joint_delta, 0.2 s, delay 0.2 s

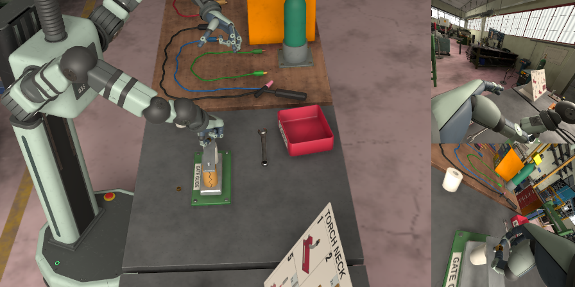R joints 131 3 4 76 -39 -36 -44, 577 -72 99, 0 0 -100, 30 95 0, 3, tips 14 27 90, 18 47 91, 5 38 52, -9 36 46. L joints 145 48 53 108 17 -7 19, 549 77 318, 11 -90 -43, -99 -12 1, 81, tips 13 11 103, 20 -89 104, 5 -89 105, -9 -33 56. Torso joints 641. Base. Camera 1237 -1260 1247, -36 67 -65, 91 41 -8

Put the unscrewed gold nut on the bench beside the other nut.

R574497484587516535522497t501508497i500492496m500500500r500500500 L502501500502501501500500t500500500i500500500m500500500r500500500 B500500500
